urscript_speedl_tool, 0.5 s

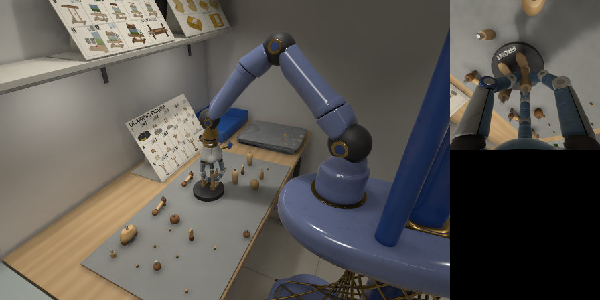R -67 626 867, -1 100 0, 11 0 -99, 15, tips 0 -15 146, 14 8 146, -14 8 146. Base. Camera 1514, -1 50 87, 100 3 0

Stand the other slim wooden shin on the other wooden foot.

speedl(in_tool([-0.001, -0.001, -0.011, 0.00, 0.00, 0.00]), a=5)
rq_move(215)
set_thumb([0.000, -0.028, 0.012])
set_index([0.033, 0.019, 0.015])
set_middle([-0.033, 0.019, 0.015])
set_base([0.000, 0.000, 0.000])
